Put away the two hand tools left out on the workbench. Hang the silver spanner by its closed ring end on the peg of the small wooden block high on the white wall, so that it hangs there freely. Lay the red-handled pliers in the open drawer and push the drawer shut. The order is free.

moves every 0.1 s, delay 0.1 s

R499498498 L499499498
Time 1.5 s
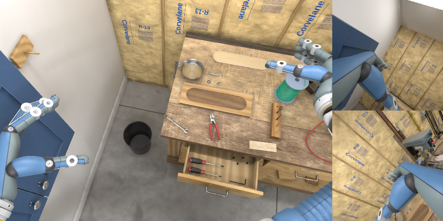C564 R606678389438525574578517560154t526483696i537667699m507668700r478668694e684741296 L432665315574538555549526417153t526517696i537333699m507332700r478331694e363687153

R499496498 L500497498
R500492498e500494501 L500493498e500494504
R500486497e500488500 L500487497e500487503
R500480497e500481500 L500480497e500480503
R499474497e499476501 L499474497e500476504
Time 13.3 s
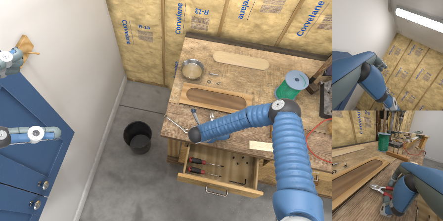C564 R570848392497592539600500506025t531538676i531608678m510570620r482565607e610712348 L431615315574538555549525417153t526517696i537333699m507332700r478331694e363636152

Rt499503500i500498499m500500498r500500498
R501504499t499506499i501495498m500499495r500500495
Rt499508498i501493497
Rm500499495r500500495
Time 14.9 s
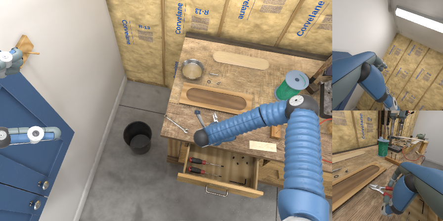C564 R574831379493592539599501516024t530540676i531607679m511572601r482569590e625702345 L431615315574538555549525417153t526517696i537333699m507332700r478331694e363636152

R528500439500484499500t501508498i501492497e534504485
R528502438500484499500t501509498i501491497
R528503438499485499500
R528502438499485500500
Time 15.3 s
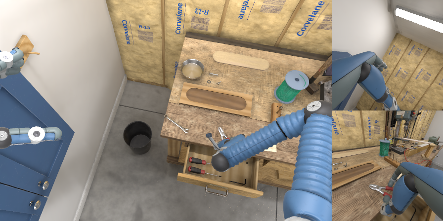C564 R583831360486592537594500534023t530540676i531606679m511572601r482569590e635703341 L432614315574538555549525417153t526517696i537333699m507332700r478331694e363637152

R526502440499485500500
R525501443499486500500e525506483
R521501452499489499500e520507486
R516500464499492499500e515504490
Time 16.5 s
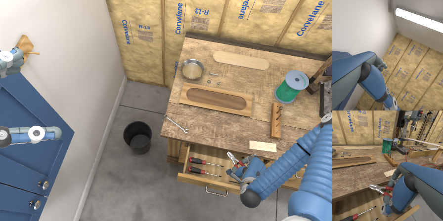C564 R595833331478592531582500558023t530540677i531606679m511572601r482569590e650706331 L432614315574538555549525417153t526517696i537333699m507332700r478331694e363636153

R500527498
R500544498
R501551498
R501555498e471535506
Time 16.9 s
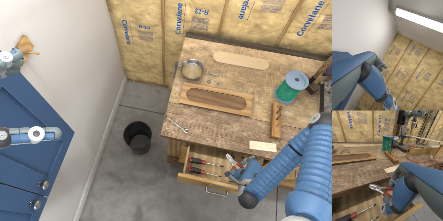C564 R595847331478592532582500558023t530540677i531606679m511572601r482569590e640716335 L432615315574538555549525417153t526517696i537333699m507332700r478331694e363636153

R502554500
R503549505
R503544511t502509498
R504541516
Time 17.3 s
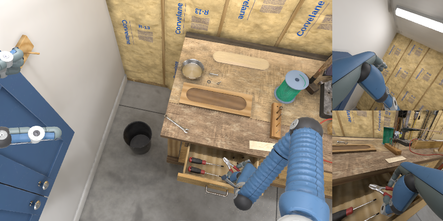C564 R596865332477592533582500558023t530540677i531606679m511572601r482569590e633726335 L432614315574538555549525417153t526517696i537333699m507332700r478331694e363637153

R504540518
R503536518
R503532516e489513498
R503523512
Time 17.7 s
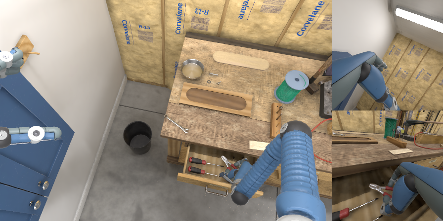C564 R597881339477592532582500558023t531540677i531606679m511572601r482569590e626733335 L432615315574538555549525417153t526517696i537333699m507332700r478331694e363637152

R502516507
R501510505
R501508504
hold
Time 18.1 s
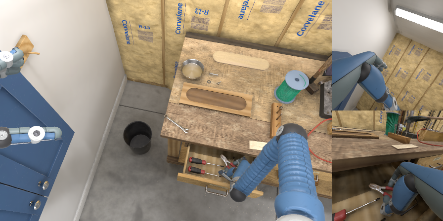C564 R598889343478592531582500558023t531540677i531606679m511572601r482569590e623738334 L432614315574538555549525417153t526517696i537333699m507332700r478331694e363636152

R500501500t501506498i501493497
R500497499t500502499i500498499
Rt500500499i500501500
R500494499t497498505i500502500
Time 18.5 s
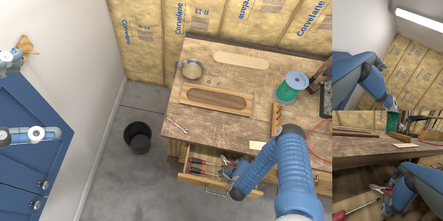C564 R598889343478592531582500558024t531539677i531607679m511572601r482569590e623738334 L432615315574538555549525417153t526517696i537333699m507332700r478331694e363636152

R500493499t502492510i500503500
R500492499t502495509i499503500
R500493499t502498504i499504500m500499502r500499502
R500495499t497500500
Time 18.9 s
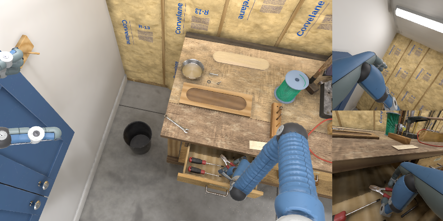C564 R598887343478592531582500558031t532534686i530610679m511572601r482569590e624736334 L432614315574538555549525417153t526517696i537333699m507332700r478331694e363636152

Rt494501497i499504503m500499506r500498505
Rt498502494i499502503m500500509r500498508
Rm500500510r500499509
Rm500500510r500499508
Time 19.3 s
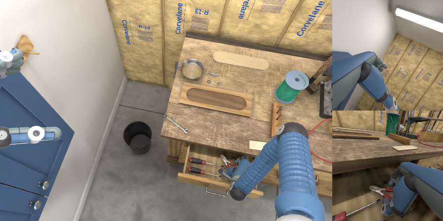C564 R598886343478592531582500558030t528536681i529614682m511570609r482566598e624736335 L432615315574538555549525417153t526517696i537333699m507332700r478331694e363637152

R500497498t500499499m500500508r500499506
R499491493t500499500r500499504
R498481488r500499503
R497466483
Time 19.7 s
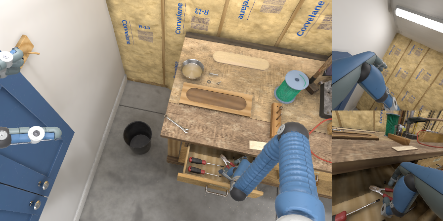C564 R598885342478593531582500558031t529536680i529614682m511570619r482565605e624735335 L432615315574538555549525417153t526517696i537333699m507332700r478331694e363637152

R497453482m500500501
R497444481e524471502
R496440482t500504497i501496497
R496441478501501502500t500507498i501495499
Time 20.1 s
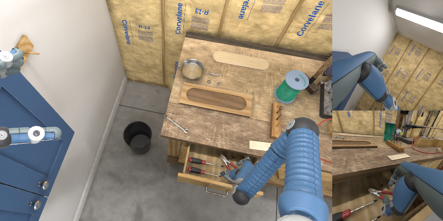C564 R597868335479593531582500557030t529536680i529614682m511570620r482564606e630727336 L432614315574538555549525417153t526517696i537333699m507332700r478331694e363637152

R495445473502504505500t500503499i500498500m500500499r500500499
R494459465502509508500t500501498i500499498m499500500r500500501
R494474458502513512500t500506498i501493498r500500501
R493489454502515514500t501500500i500500499m500500499r500500499
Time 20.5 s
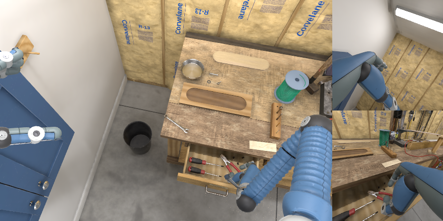C564 R595850325475591532586505551024t529540677i530610679m511570619r482564606e639719335 L432614315574538555549525417153t526517696i537333699m507332700r478331694e363636152

R494497453502516515500t500499500i500496500m500500501r500500499e500528488
R493500454502517515500t500500499i500499500m500500501e498531487
R494501455502517515500t500505498i501495498m500500499r500500499
R494501455501517515500t500505500i500497500m501500500r500500501
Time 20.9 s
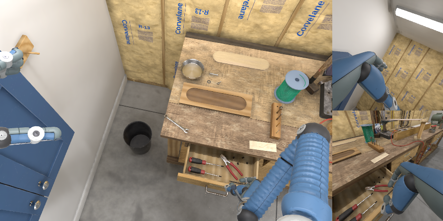C564 R592848309468585541593519533020t529542676i531606679m510570620r482565606e639728331 L432615315574538555549525417153t526517696i537333699m507332700r478331694e363637153

R494503456501516515500t500502500i500497499m500500499r500501500
R495509462501516514500t501503499i501495498m500500496r500501497
R496518469501516514500t500499500i500499500m500500501r500500501
R498529481500516514500t500502499i500497499m500500499r500500499
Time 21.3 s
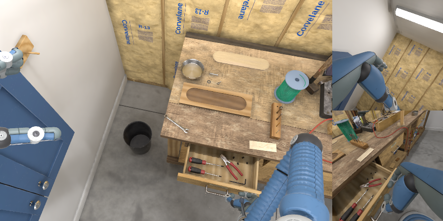C564 R590850295463577551592536513013t530547675i532601677m511570617r482565604e637740325 L432615314574538555549525417153t526517696i537333699m507332700r478331694e363637153

R498538489500515515500t499500501i499502501m500500503r500499502
R500544498500515514500
R501544504499513513500e505508491
R504532514498510509500r500500501e509497496
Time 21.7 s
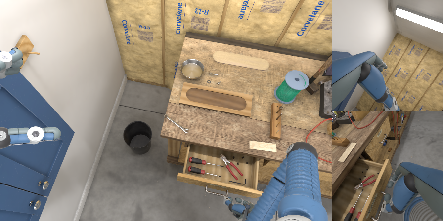C564 R589864292461568562585552496013t529547676i531603678m511570619r482564606e636749319 L431615315574538555549525417153t526517696i537333699m507332700r478331694e363637153

R506518521498505505500
R507506525
R507501525497500500500
R508499529
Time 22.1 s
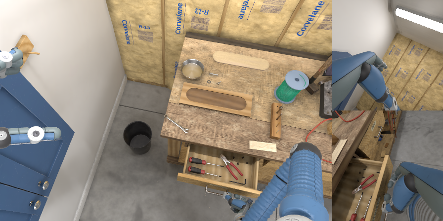C564 R591871300461566564581558490014t529547676i531603678m511570619r482564607e639748318 L432614315574538555549525417153t526517696i537333699m507332700r478331694e363637153

R508499534
R510498543i500501501
R511498548
R512498550
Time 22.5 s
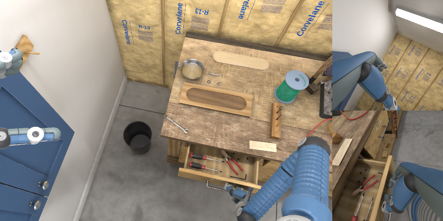C564 R594871312461567563581558488014t529547676i531603678m511570619r482564607e643739322 L431614314574538555549525417153t526517696i537333699m507332700r478331694e363637153

R512498549i500501501
R511499549
R511499548e511480502
R510498547i499502502
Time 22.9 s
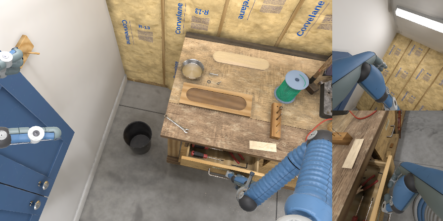C564 R598871329461568563581558488013t529547676i532602678m511570619r482564607e648730324 L432615315574538555549525417153t526517696i537333699m507332700r478331694e363636153

R510498544
R508498538i499503502
R507498531
R505498523
